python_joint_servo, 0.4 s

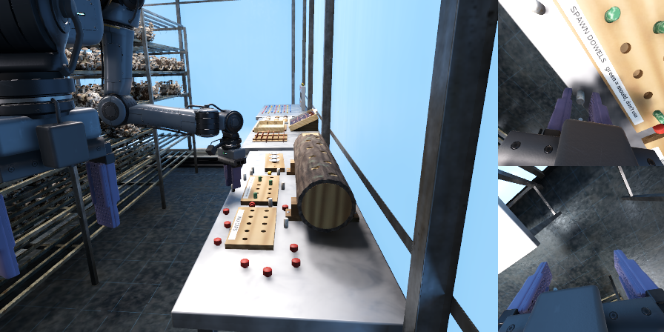R joints 90 41 -110 80 -71 3 130, 546 -304 232, 0 0 -100, 0 -100 0, 94. L joints -13 -7 22 102 40 -87 6, 291 390 30, 0 0 -100, 93 -36 0, 28. Torso joints 639. Base. Camera 860 -460 381, -49 83 -28, 86 50 -4
right.servo_j([1.568, 0.711, -1.912, 1.401, -1.232, 0.055, 2.270])
right.gripper.move(0.094)
left.servo_j([-0.221, -0.130, 0.376, 1.781, 0.701, -1.510, 0.105])
left.gripper.move(0.028)
torso.move(0.639)
base.move(0.000, 0.000, 0.000)

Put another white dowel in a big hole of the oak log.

left.servo_j([-0.225, -0.117, 0.358, 1.779, 0.710, -1.513, 0.117])
left.gripper.move(0.000)
